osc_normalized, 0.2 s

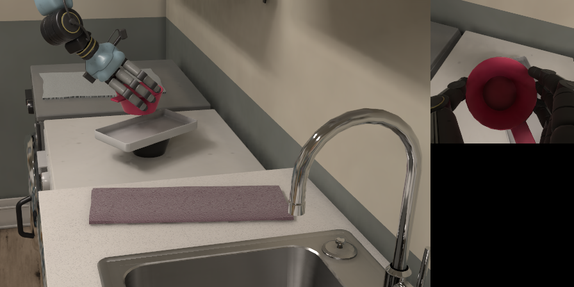R 770 75 163, 72 11 -68, 21 -98 6, 120, tips 0 -72 175, 30 57 178, 0 71 177, -30 61 178. Camera 468 -1684 730, 27 89 -38, 96 -28 3

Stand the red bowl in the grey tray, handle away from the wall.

[0.037, -0.111, -0.013, -0.006, 0.002, -0.377, -0.39, 0.000, 0.000, 0.000, 0.000, 0.000, 0.000, 0.000, 0.000, 0.000, 0.000, 0.000, 0.000]
